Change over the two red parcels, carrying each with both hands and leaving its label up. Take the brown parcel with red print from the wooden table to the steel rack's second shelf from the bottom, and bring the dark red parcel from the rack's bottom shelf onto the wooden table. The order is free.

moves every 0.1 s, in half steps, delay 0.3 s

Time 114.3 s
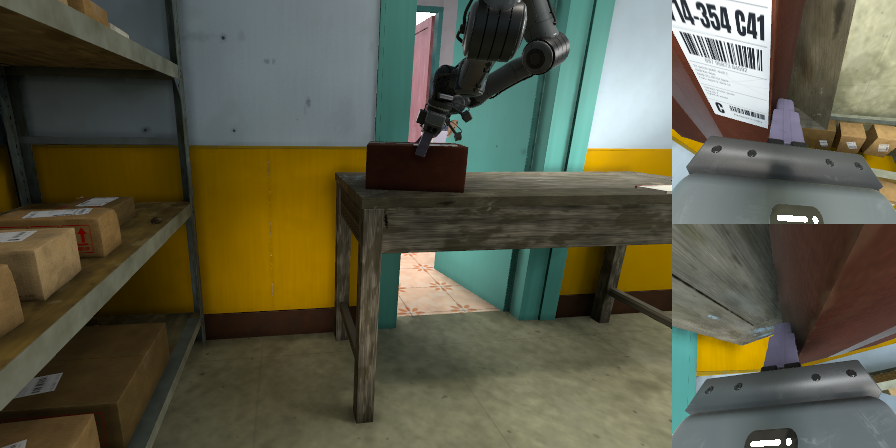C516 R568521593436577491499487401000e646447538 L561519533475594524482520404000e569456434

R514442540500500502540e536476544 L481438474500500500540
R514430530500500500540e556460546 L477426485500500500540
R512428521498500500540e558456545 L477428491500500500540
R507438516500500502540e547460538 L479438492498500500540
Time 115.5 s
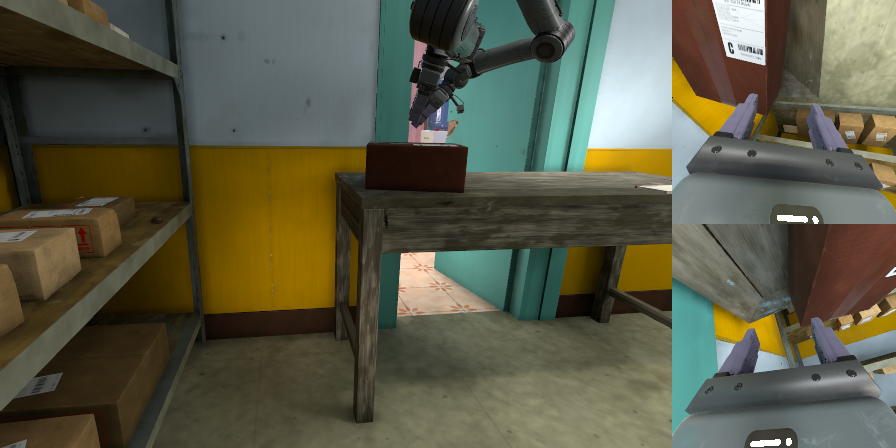C516 R572497606436576488500485401081e660435557 L553493523475593526481522404078e544451428

hold
hold
L500500502
hold
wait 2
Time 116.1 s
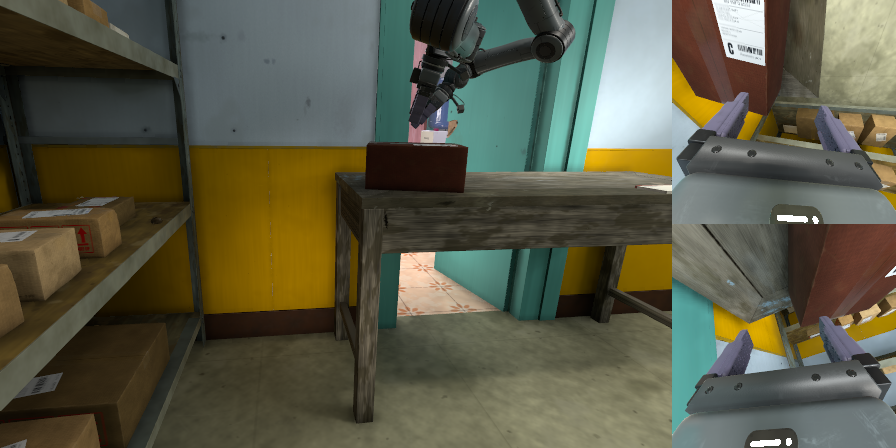C516 R572497606436576488500485401094e660435557 L553493523476593526481522404094e544451428

hold
hold
hold
hold
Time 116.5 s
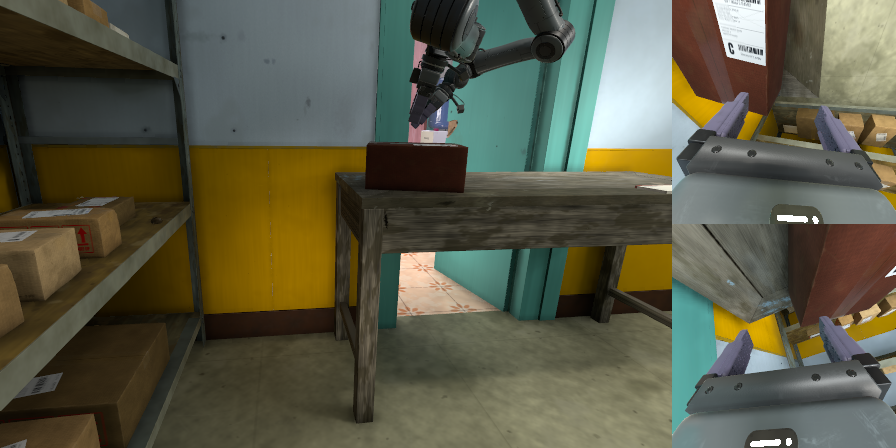C516 R572497606436576488500485401094e660435557 L553493523476593526481522404094e544451428

hold
hold
hold
hold
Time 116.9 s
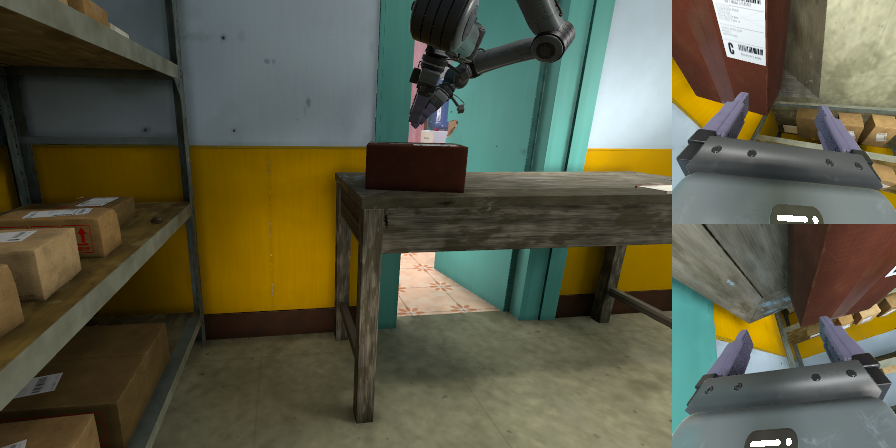C516 R572497606436576488500485401094e660435557 L553493523476593526481522404094e544451428

done
